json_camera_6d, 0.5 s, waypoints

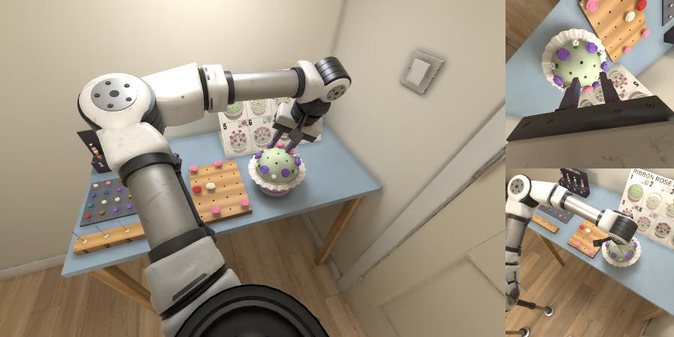R 80 -65 602, -31 48 82, -94 -31 -17, 36. Base. Camera 1376, 0 -69 -72
{"arm": {"position": [0.080, -0.065, 0.602], "rotation": [-0.175, 0.818, -0.548, -0.935, -0.312, -0.167], "gripper": 0.036}, "base": [0.000, 0.000, 0.000]}

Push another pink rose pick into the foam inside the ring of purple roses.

{"arm": {"position": [0.006, 0.007, 0.597], "rotation": [0.087, 0.888, -0.451, -0.979, -0.007, -0.204], "gripper": 0.036}, "base": [0.000, 0.000, 0.000]}
